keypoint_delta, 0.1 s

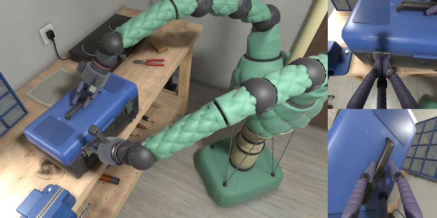R -307 625 584, -57 76 -31, -59 -64 -49, 32. L -247 684 424, -75 50 42, 20 -43 88, 2. Camera 827, -1 76 66, 100 1 0

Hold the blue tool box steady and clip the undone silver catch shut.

R501511496489486488525526518 L500498501501501498502497507
